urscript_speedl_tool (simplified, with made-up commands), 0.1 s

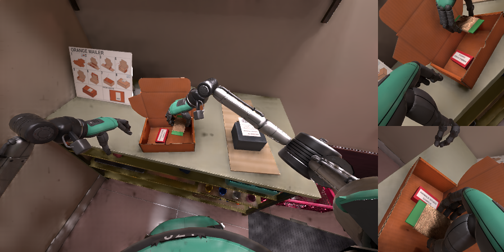R -41 414 385, 0 100 10, -99 -1 15, 50, tips 15 12 124, 21 77 125, 3 77 125, -12 76 122, -27 73 110. L -257 391 274, 3 100 7, -47 8 -88, 86, tips 15 5 125, 21 -93 128, 4 -99 125, -12 -100 121, -27 -98 106. Base. Head -7 44. Camera 520, 1 74 67, 100 -1 0

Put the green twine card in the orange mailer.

right: speedl(in_tool([0.002, 0.001, 0.027, -0.08, -0.25, -0.43]), a=5)
right: rq_move(160)
right: set_thumb([0.000, 0.000, 0.000])
right: set_index([0.000, 0.000, 0.000])
right: set_middle([0.000, 0.000, 0.000])
right: set_ring([0.000, 0.000, 0.000])
right: set_little([0.000, 0.000, 0.000])
left: speedl(in_tool([0.000, 0.000, 0.000, 0.00, 0.00, 0.00]), a=5)
left: rq_move(23)
left: set_thumb([0.000, 0.000, 0.000])
left: set_index([0.000, 0.000, 0.000])
left: set_middle([0.000, 0.000, 0.000])
left: set_ring([0.000, 0.000, 0.000])
left: set_little([0.000, 0.000, 0.000])
set_base([0.000, 0.000, 0.00])
set_head([0.00, 0.00])
